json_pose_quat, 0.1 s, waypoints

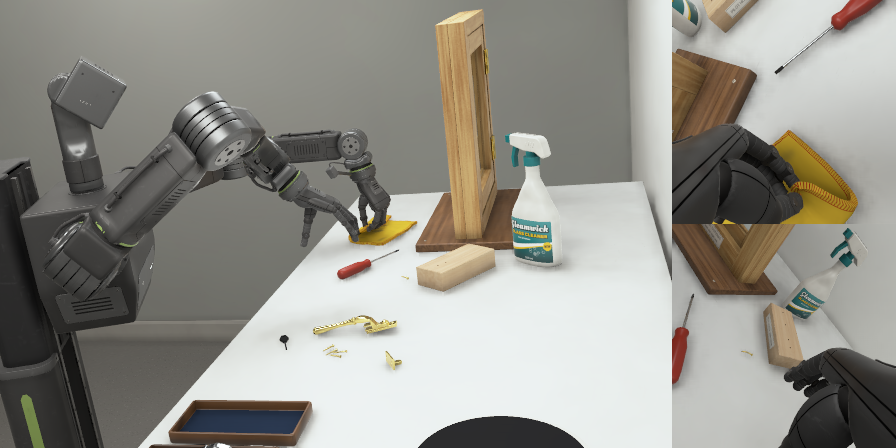R 481 43 989, 0 0 -100, 100 0 0, 81, tips 13 -10 103, 18 89 104, 3 90 105, -11 90 102, -24 88 86. L 590 385 900, -26 34 -90, -67 61 42, 0, tips 14 -34 103, 19 -48 105, 5 -45 104, -9 -36 47, -18 -35 43. Camera 435 -1454 1464, 4 96 -29, 99 -8 -13
{"right": {"position": [0.481, 0.043, 0.989], "rotation": [0.000, -0.707, -0.707, 0.001], "gripper": 0.081, "thumb": [0.013, -0.010, 0.103], "index": [0.018, 0.089, 0.104], "middle": [0.003, 0.090, 0.105], "ring": [-0.011, 0.090, 0.102], "little": [-0.024, 0.088, 0.086]}, "left": {"position": [0.590, 0.385, 0.900], "rotation": [0.053, 0.388, -0.895, -0.212], "gripper": 0.000, "thumb": [0.014, -0.034, 0.103], "index": [0.019, -0.048, 0.105], "middle": [0.005, -0.045, 0.104], "ring": [-0.009, -0.036, 0.047], "little": [-0.018, -0.035, 0.043]}}

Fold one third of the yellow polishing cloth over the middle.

{"right": {"position": [0.481, 0.044, 0.990]}, "left": {"position": [0.578, 0.376, 0.895], "rotation": [0.027, 0.277, -0.936, -0.217], "gripper": 0.001, "thumb": [0.014, -0.043, 0.099], "index": [0.018, -0.042, 0.103], "middle": [0.005, -0.043, 0.103], "ring": [-0.008, -0.035, 0.047]}}
